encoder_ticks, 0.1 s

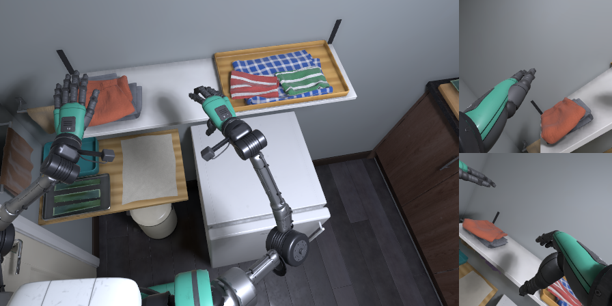R joints 46 60 -5 110 74 -66 12, 517 -287 603, 50 30 -81, 78 24 58, 96, tips 15 -12 123, 21 106 124, 4 106 125, -13 107 122, -28 104 102. L joints 78 22 -50 108 16 -86 52, 560 19 617, 67 -7 -74, -74 7 -67, 29, tips 55 -104 74, 27 -143 97, 4 -153 102, -17 -145 98, -40 -123 85. Torso joints 458. Base. Camera -12 -240 1360, 46 -12 -88, -18 -98 4
2576,2725,1994,3302,2893,1292,2186,96,15,-12,123,21,106,124,4,106,125,-13,107,122,-28,104,102,2932,2300,1477,3279,2230,1073,2636,29,55,-104,74,27,-143,97,4,-153,102,-17,-145,98,-40,-123,85,458,0,0,2048

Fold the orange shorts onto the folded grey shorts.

done
